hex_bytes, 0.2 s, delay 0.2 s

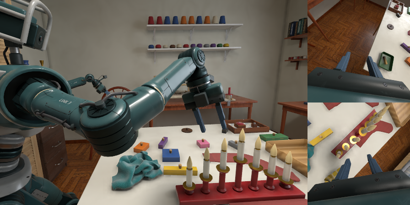R 174 172 459, 32 95 -7, 85 -32 -42, 50. L -343 194 1256, 66 71 24, 32 2 -95, 50. Base. Camera 1206, -1 20 98, 100 3 0

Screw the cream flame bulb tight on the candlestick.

74577375C6B88726EC7D18008008008008008008AC800800800
